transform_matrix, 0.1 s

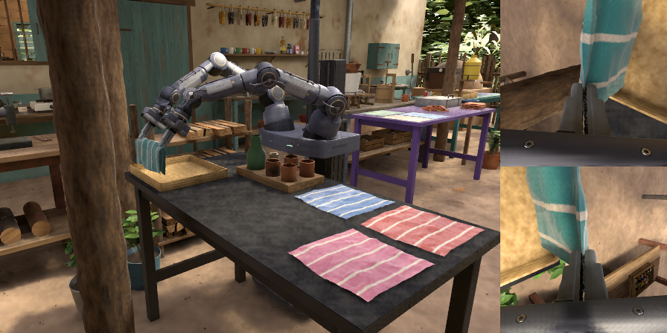R 764 -257 172, 64 -1 -77, 77 -1 64, 2. L 766 -53 172, 64 -1 -77, -77 1 -64, 2. Base. Camera 1364 1264 480, -59 -76 -27, -79 62 -1
right matrix: 0.014 0.767 0.641 0.764 1.000 -0.011 -0.009 -0.257 0.000 0.641 -0.767 0.172; gripper: 0.002
left matrix: -0.009 -0.766 0.643 0.766 -1.000 0.008 -0.006 -0.053 -0.001 -0.643 -0.766 0.172; gripper: 0.002
base: 0.000 0.000 0.000

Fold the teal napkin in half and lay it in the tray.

right matrix: 0.015 0.767 0.641 0.768 1.000 -0.010 -0.010 -0.255 -0.001 0.641 -0.767 0.158; gripper: 0.000
left matrix: -0.009 -0.766 0.643 0.770 -1.000 0.008 -0.004 -0.050 -0.002 -0.643 -0.766 0.158; gripper: 0.000
